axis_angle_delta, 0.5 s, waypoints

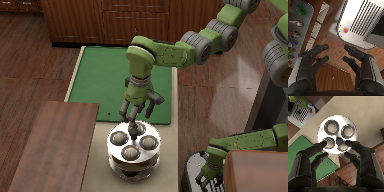R 519 191 1065, 7 5 -100, 72 69 9, 45, tips 18 -31 147, 18 30 147, -18 30 147, -18 -30 147. L 213 188 594, 0 0 -100, -94 -34 0, 39, tips 18 27 147, 18 -27 147, -18 -27 147, -18 27 147. Base. Camera 585 917 1889, -8 -70 -71, -99 11 1

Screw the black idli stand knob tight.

right position: -3.2 -2.9 4.4; rotation: 0.67 -0.74 0.00 9.1; gripper: 4.5; thumb: 0.0 0.0 0.0; index: 0.0 0.0 0.0; middle: 0.0 -0.1 0.0; ring: 0.0 0.0 0.0
left position: 0.0 0.0 0.0; rotation: 0.90 -0.44 0.03 0.1; gripper: 3.9; thumb: 0.0 0.0 0.0; index: 0.0 -0.1 0.0; middle: 0.0 -0.1 0.0; ring: 0.0 0.0 0.0
base: 0.0 0.0 0.0
